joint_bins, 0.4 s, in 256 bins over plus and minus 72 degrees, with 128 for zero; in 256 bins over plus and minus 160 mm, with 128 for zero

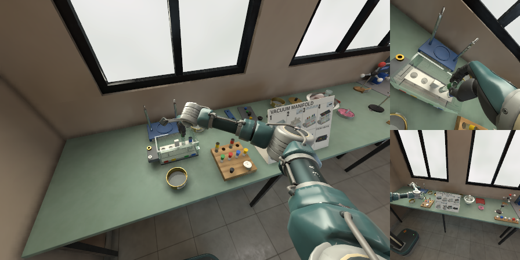R joints 67 34 -77 91 42 -66 56, 635 -63 163, -1 2 -100, 100 9 -1, 11, tips 15 34 124, 24 59 126, 7 61 125, -10 43 56, -22 42 51. Torso joints 780. Base. Head -12 46. Camera 133 -20 703, 68 -14 -72, -21 -98 0

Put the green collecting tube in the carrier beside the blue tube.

122 126 127 124 121 134 131 0 128 128 128 128 128 128 128 128 128 128 128 128 128 128 128 128 128 128 128 128 128
